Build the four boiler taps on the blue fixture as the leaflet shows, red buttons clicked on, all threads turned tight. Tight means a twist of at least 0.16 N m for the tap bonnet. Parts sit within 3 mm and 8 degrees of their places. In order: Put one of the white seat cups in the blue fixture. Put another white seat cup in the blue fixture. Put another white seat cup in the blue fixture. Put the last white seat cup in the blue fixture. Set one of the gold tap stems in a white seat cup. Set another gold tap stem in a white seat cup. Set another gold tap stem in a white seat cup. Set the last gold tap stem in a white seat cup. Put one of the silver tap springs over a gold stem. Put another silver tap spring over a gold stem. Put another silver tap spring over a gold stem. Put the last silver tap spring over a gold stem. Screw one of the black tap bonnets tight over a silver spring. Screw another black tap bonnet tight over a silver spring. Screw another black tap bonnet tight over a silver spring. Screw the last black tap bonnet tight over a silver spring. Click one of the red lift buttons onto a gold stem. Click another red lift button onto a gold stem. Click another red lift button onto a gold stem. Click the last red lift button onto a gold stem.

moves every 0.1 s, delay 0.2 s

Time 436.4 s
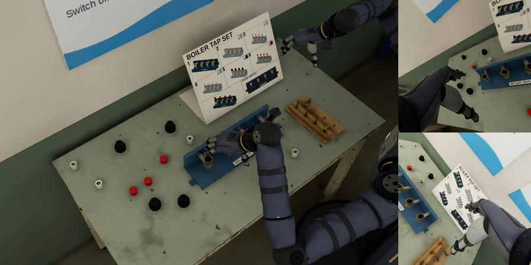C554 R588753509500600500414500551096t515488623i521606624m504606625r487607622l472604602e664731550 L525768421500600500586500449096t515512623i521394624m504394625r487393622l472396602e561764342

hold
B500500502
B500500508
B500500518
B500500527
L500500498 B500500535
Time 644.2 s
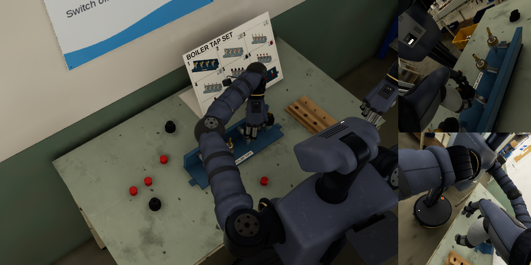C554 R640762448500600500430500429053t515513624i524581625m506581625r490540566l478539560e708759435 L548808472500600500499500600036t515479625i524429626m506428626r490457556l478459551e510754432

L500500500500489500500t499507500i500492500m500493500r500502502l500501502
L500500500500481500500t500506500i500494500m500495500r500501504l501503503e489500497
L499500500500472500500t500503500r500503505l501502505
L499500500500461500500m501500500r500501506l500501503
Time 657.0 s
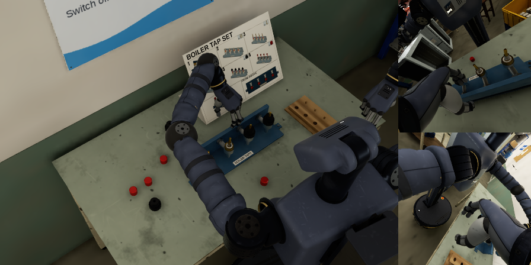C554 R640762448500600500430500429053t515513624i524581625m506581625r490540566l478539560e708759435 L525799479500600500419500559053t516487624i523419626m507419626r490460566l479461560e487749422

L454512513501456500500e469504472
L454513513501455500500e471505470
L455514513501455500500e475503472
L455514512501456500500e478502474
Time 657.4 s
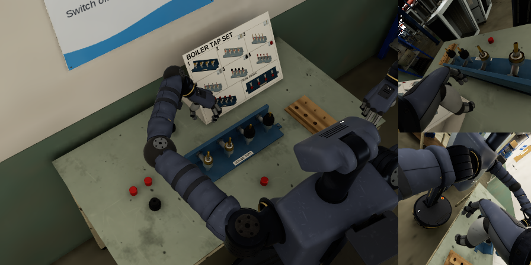C554 R640762448500600500430500429053t515513624i524581625m506581625r490540566l478539560e708759435 L505804485500600500400500497053t516487624i523419626m507419626r490460566l479461560e473752410

L456514512501457500500e483500477
L458515512501459500500e488496483
L466517510500467500500e493500488
L476517508500476501500e497500494
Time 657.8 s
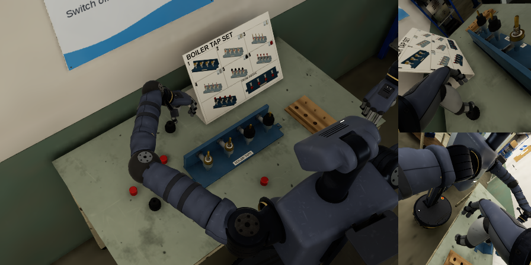C554 R640762448500600500430500429053t515513624i524581625m506581625r490540566l478539560e708759435 L486810490500600500423500437053t516487624i523419626m507419626r490460566l479461560e464752400

L487517504501486501500
L494515501501494501500
L498509500
hold
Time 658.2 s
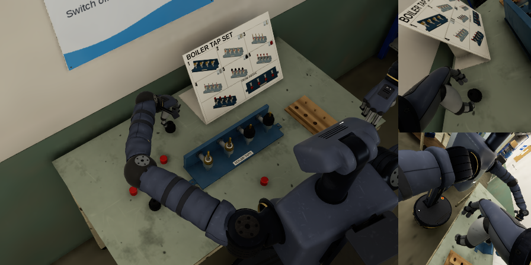C554 R640762448500600500430500429053t515513624i524581625m506581625r490540566l478539560e708759435 L475818494501600500452500412053t516487624i523419626m507419626r490460566l479461560e462753397

hold
hold
hold
L500511500
L501521501
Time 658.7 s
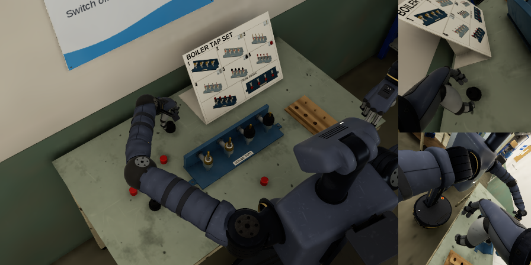C554 R640762448500600500430500429053t515513624i524581625m506581625r490540566l478539560e708759435 L474820494500600500453500412053t516487624i523419626m507419626r490460566l479461560e462754397

L501526500
L500522500
L500513500
L500504500
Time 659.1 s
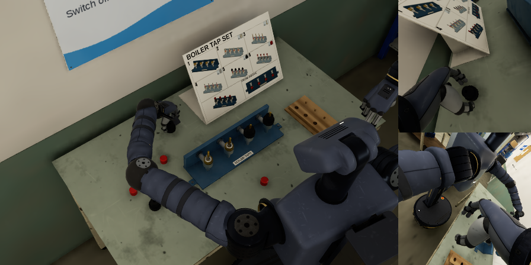C554 R640762448500600500430500429053t515513624i524581625m506581625r490540566l478539560e708759435 L474827494500600500453500412053t516487624i523419626m507419626r490460566l479461560e462758398

hold
hold
L500500500t499496500i500504500m500505500
Lt499495500i500505500
Lm500506500
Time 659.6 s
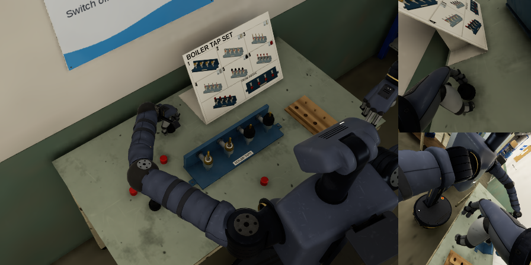C554 R640762448500600500430500429053t515513624i524581625m506581625r490540566l478539560e708759435 L474831494500600500453500412053t516487624i523419626m507419626r490460566l479461560e463760398

Lt500496500i500506500m500506500
Lt500496500i500506500m500506500
Lt500496500i500506500m500506500
Lt500501500i500503500m500506500
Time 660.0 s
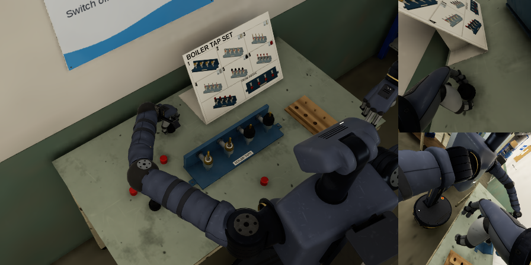C554 R640762448500600500430500429053t515513624i524581625m506581625r490540566l478539560e708759435 L474831494500600500453500412042t515483624i523424626m507426626r490460566l479461560e463760398

Lt501494499i500503499m500503499
Lt501484497i499507498m499506497r500500498l500500498
Lt502473493i499511497m499509495r500500497l501500497
L500498500t502473493i499512497m499511496
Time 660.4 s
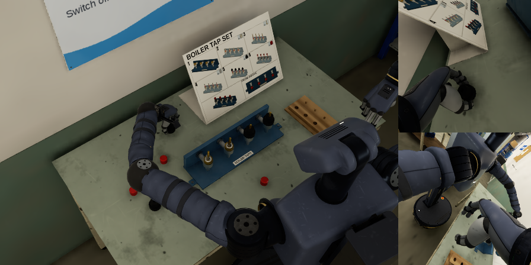C554 R640762448500600500430500429053t515513624i524581625m506581625r490540566l478539560e708759435 L474831494500600500453500412037t515482624i524429626m507430626r490460566l479461560e463760398

L501491499500499500500t502473493i499514497m500512496r500500497l501499497
L502482498500497500500t502474493r500500497e497483497
L509473494500490500500l500500498
L517468490500483500500r500500497l500500498
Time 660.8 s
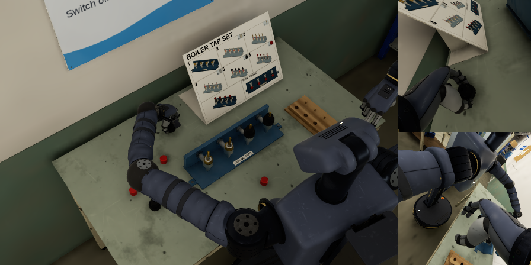C554 R640762448500600500430500429053t515513624i524581625m506581625r490540566l478539560e708759435 L474829494500600500453500412034t515479624i524429625m506430625r490460563l479461556e462759398

L521474486500480500500e498453489
L521480486500480500500r500499497l500499498e506449495
L521484486499479499500e510453497
L522484486499479499500e510464499
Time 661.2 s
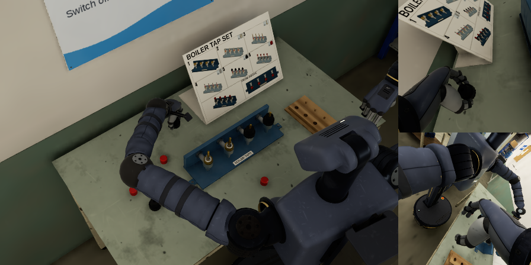C554 R640762448500600500430500429053t515513624i524581625m506581625r490540566l478539560e708759435 L480818490499600501472500404034t515480624i524429625m506430625r490460559l479460554e460743393

L524485484499477499500r500499498l500499498e506478497
L525484483500474500500e501491496
L525483484500473500500e499500499
L529481483500470500500r499498499e504498506
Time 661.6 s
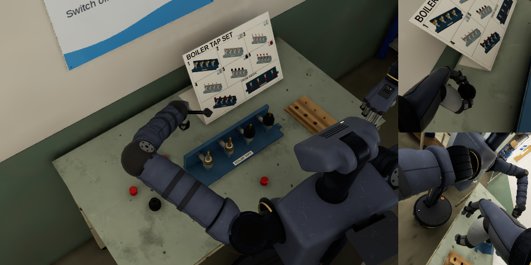C554 R640762448500600500430500429053t515513624i524581625m506581625r490540566l478539560e708759435 L490811483500600499503499400034t515480624i524429625m506430625r490459557l478459552e464728392

L537477478500463500500e517486517
L544472474500457500500e530475527
L546471471500455500500e539472532
L545473471499456500500e544474533
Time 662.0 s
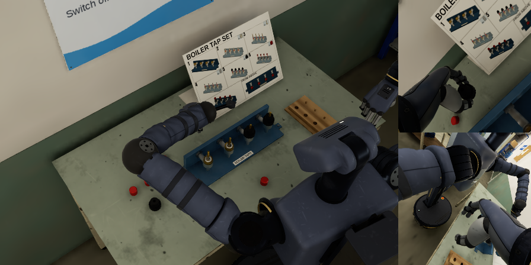C554 R639762448500600500430500429053t515513624i524581625m506581625r490540566l478539560e708759435 L502803475500600500547500412034t515480624i524429626m506430625r490457556l478458551e466725394

L542477473498459500500e545480531
L535484477498465500500e539487525
L526493483499474500500
L518501489499483499500
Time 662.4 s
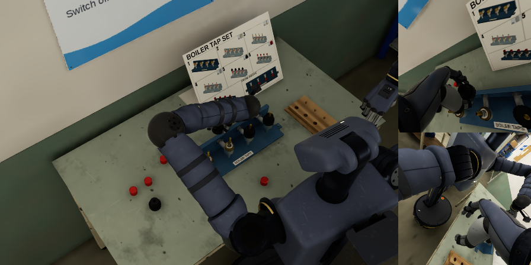C554 R640762448500600500430500429053t515513624i524581625m506581625r490540566l478539560e708759435 L521791463500600501590501456034t515480624i524429626m506430625r490457556l478458551e483714406

L510508494499490499500
L504509497499495499500
L502506499
hold
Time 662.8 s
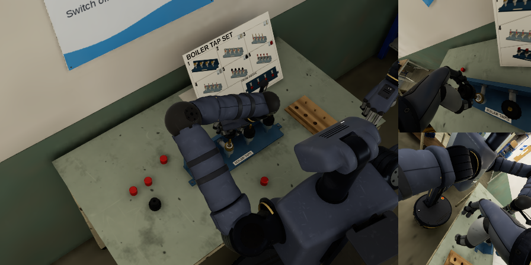C554 R640762448500600500430500429053t515513624i524581625m506581625r490540566l478539560e708759435 L529791458499600501599501483034t515480624i524429626m506430625r490457556l478458551e492714412

L500500499499500500500
hold
L500500500
hold
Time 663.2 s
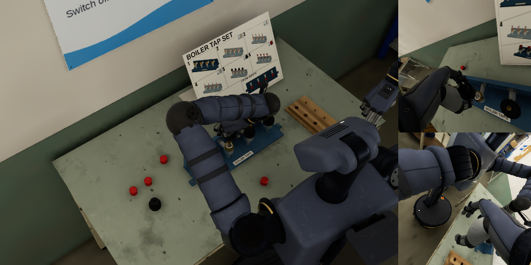C554 R640762448500600500430500429053t515513624i524581625m506581625r490540566l478539560e708759435 L529792458500600500599500485034t515480624i524429626m506430625r490457556l478458551e492715413

hold
L500502499502500499500
L500504498503500498500
L499505498
L499506499501500499500
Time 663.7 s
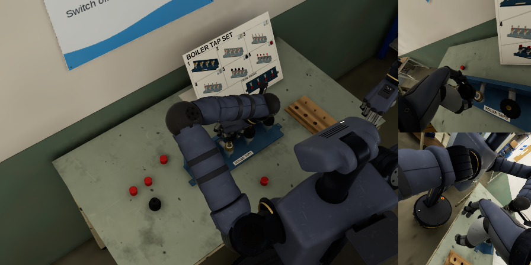C554 R640762448500600500430500429053t515513624i524581625m506581625r490540566l478539560e708759435 L529793458501600501599499485034t515480624i524429626m506430625r490457556l478458551e492715413

L500509500
L500512500
L500515500t503474493i497514496m500511497
L500516500
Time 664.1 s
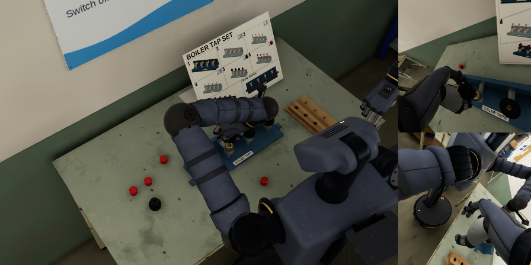C554 R640762448500600500430500429053t515513624i524581625m506581625r490540566l478539560e708759435 L529796457502600503599498485034t515480624i524429626m506430625r490457556l478458551e491716413

L500512500
L500509500
L500510500
L500513500e503504504
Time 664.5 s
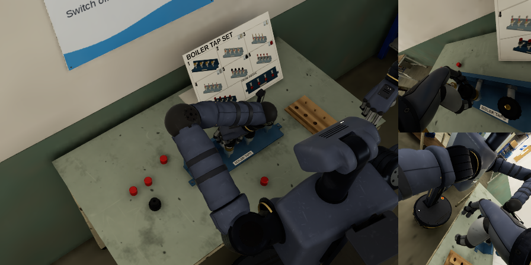C554 R640762448500600500430500429053t515513624i524581625m506581625r490540566l478539560e708759435 L529802457502600503599498485035t515480624i523429625m506430625r490457556l478458551e491720416

L500512500
L500509500
L500505499
L500502500
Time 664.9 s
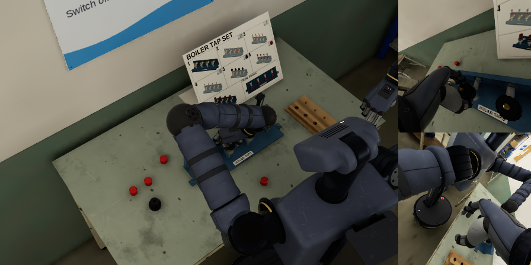C554 R640762448500600500430500429053t515513624i524581625m506581625r490540566l478539560e708759435 L529807457502600503599498485035t515480624i523429625m506430625r490457556l478458551e492721417

hold
hold
L500501500500512500500
L500501501500525500500e483504491
L499501501500539500500
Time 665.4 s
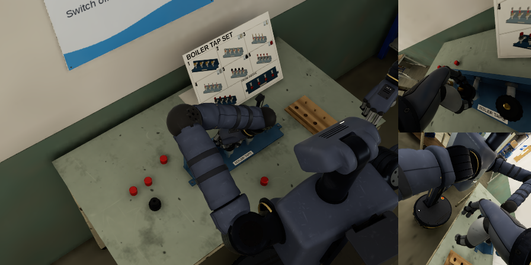C554 R640762448500600500430500429053t515513624i524581625m506581625r490540566l478539560e708759435 L529808457502600503599498483035t515480624i523429625m506430625r490457556l478458551e492722417

L499501501500550499500t501474493
L500501501500555500500
L500501501500556500500
L500502501500556500500e464505461
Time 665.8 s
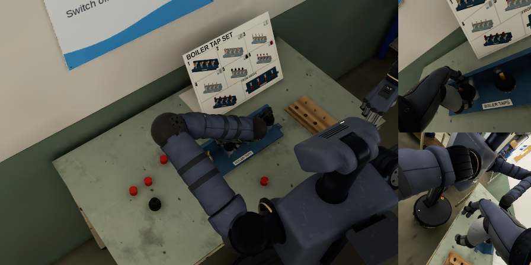C554 R640762448500600500430500429053t515513624i524581625m506581625r490540566l478539560e708759435 L529808458504600501571498430035t515480624i523429625m506431625r490457556l478458551e482723411

L500502500500555499500
L500501500500549499500e480500470
L500502500500542499500
L500502499500537500500
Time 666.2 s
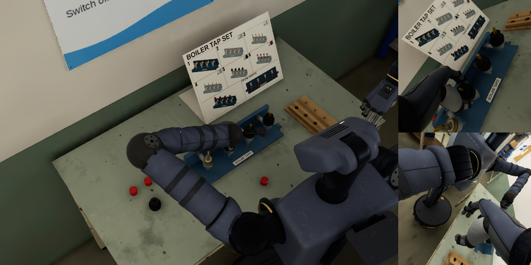C554 R640762448500600500430500429053t515513624i524581625m506581625r490540566l478539560e708759435 L529808458503600498500498400035t515480624i523429625m506430625r490457556l478458551e468724395

L500502499500532500500
L500502500500528500500
L500501500500526499500e490521497
L500502500500526499500e481540495
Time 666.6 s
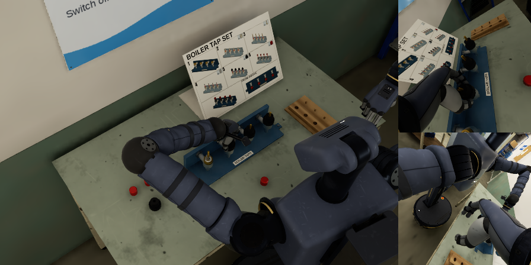C554 R640762448500600500430500429053t515513624i524581625m506581625r490540566l478539560e708759435 L530808458501600497451498413035t515480624i523429625m506430625r490457556l478458551e465721390

L500502500500531499500e482553499
L500502500500536500500e487558504
L500502500500540500500e496558512
L500502500499546500500
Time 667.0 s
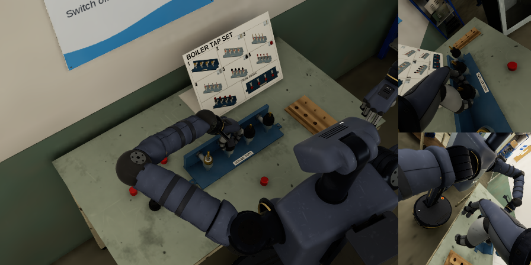C554 R640762448500600500430500429053t515513624i524581625m506581625r490540566l478539560e708759435 L530808458500600497420498440035t515480624i523429625m506431625r490457556l478458551e460734389

L500502499499552500500
L500502499499555500500
L500502499499556500500e529509540
L500502499499556500500
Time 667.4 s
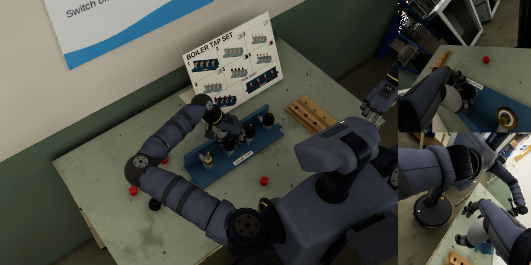C554 R640762448500600500430500429053t515513624i524581625m506581625r490540566l478539560e708759435 L530808458498600497400498505035t515480624i523429625m506430625r490457556l478458551e462752397

Re500500500 L500501499500556500500e535495536
L499501499500556500500
L499501499499557501500e534492528
L499501500499556501500e533483524
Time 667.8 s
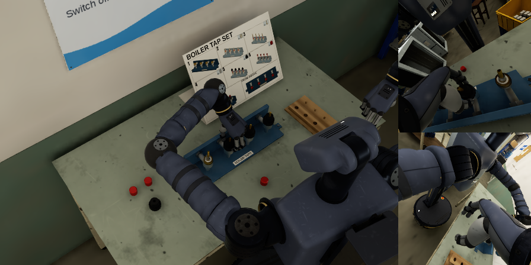C554 R640762448500600500430500429053t515513624i524581625m506581625r490540566l478539560e708759435 L530808458497600500435498576035t515480624i523429625m506430625r490457556l478458551e475754412

L499501500500555501500e529473518
L499501500500546500500e522476512
L499501500499535501500
L499501500499520501500
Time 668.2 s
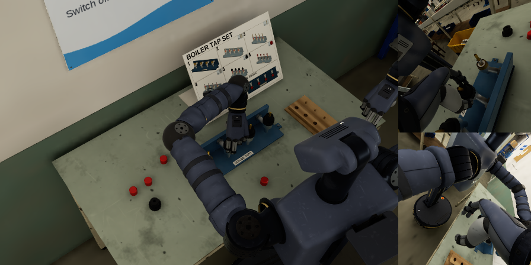C554 R640762448500600500430500429053t515513624i524581625m506581625r490540566l478539560e708759435 L530808457497600503508498600035t515480624i523429625m506430625r490457556l478458551e487747422

L499501501500508500500
hold
hold
L500501501500502500500t500485497i499508498m500506498
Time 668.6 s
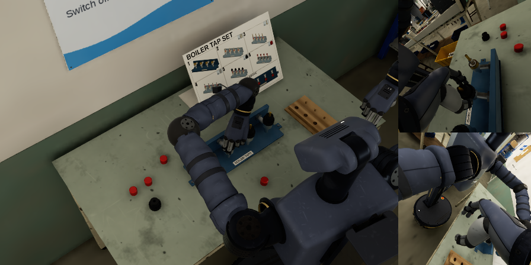C554 R640762448500600500430500429053t515513624i524581625m506581625r490540566l478539560e708759435 L530808457498600502532498595035t515480624i523429625m506430625r490457556l478458551e491744424

L500501501500503500500t500499500i500501500m500501500
L500501500500501500500t500501500i500499500m500499500
L500501500500497500500t500503500i500498500m500498500
L500501500500492500500t500503500i500497500m500497500
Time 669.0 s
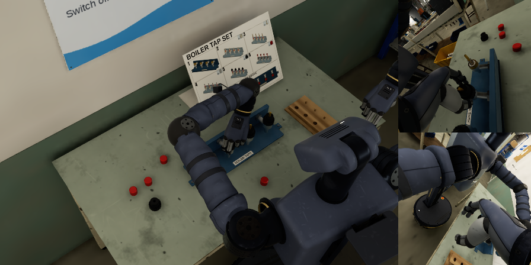C554 R640762448500600500430500429053t515513624i524581625m506581625r490540566l478539560e708759435 L530808457498600503535498594037t515480624i523428625m506429625r490457556l478458551e491744424

L500501500500486500500t500506500i500493500m500491500r500501502l500501501e498500499
L499500501500477500500i500493500r500502504l500501504
L499499501500468499500t500503500i500496500m500495500r500503505l500501503
L499499500500459499500r500501506l501501505e482504489
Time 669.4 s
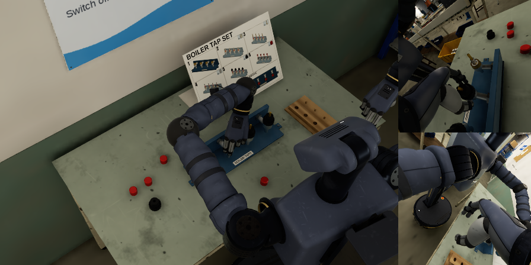C554 R640762448500600500430500429053t515513624i524581625m506581625r490540566l478539560e708759435 L530808457497600502519498598047t514485624i523423625m506423626r490458557l478459551e491744423

L499500500500452499500
L499499500500449499500t501499500r500500504l500500503e471501478
L500499500500448498500l500500502
L500499500501448498500r500500502l500500502e466500469
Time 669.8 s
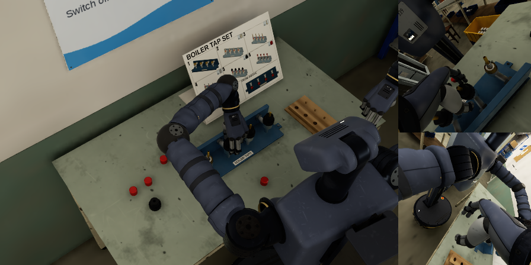C554 R640762448500600500430500429053t515513624i524581625m506581625r490540566l478539560e708759435 L530808458497600500458499591051t514487624i523420625m506420626r490459563l479460557e484746419

L499499500501448499500r500500502
L499499499501448499500e468492461
L500499499502448499500l501501501
L500499499502448499500e479481464
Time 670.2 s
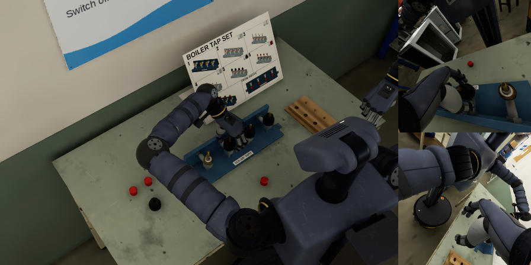C554 R640762448500600500430500429053t515513624i524581625m506581625r490540566l478539560e708759435 L529808458498600499407499536051t515486624i523420625m506420626r490460566l478460559e470746407

L500499500501449499500
L500499500501456499500e495469478
L501499499501463500500
L501500500501467500500
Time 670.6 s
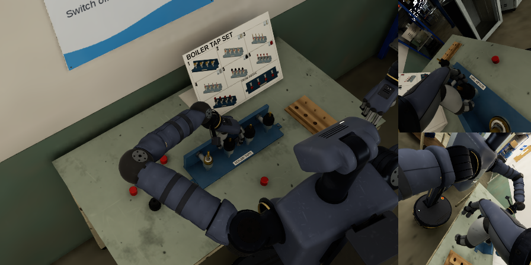C554 R640762448500600500430500429053t515513624i524581625m506581625r490540566l478539560e708759435 L529808458500600499407500462051t515486624i523420625m506420626r490460566l479461560e461738392

L501500500501474500500e520455501
L501499499500482500500e525458505
L500499500500487500500e530458508
L499500500500488500500e534460509
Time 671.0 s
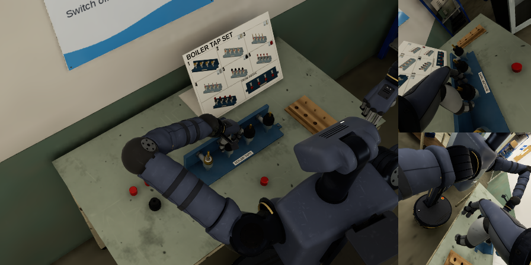C554 R640762448500600500430500429053t515513624i524581625m506581625r490540566l478539560e708759435 L530808458500600500431500427051t515486624i523420625m506420626r490460566l479461560e465721390

L499500499500488500500e528471507
L501500498499487500500e509491502
L500500500500487500500
L499500501500487500500
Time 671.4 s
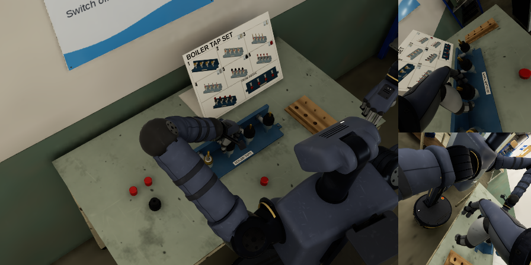C554 R640762448500600500430500429053t515513624i524581625m506581625r490540566l478539560e708759435 L530808457500600500445500416051t515486624i523420625m506420626r490460566l479461560e478706393

L498500500500479500500
L500500500500466500500
L501499501501455500500e501517517
L501499501501450500500
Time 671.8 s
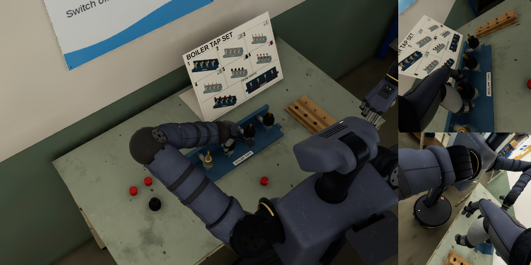C554 R639762448500600500430500429053t515513624i524581625m506581625r490540566l478539560e708759435 L529808457500600499470499405051t515486624i523420625m506420626r490460566l479461560e472713391

L501500500500449500500e529498534
L500501500499448500500
L500500500499447501500e540499537
L501500500500447501500e529515535
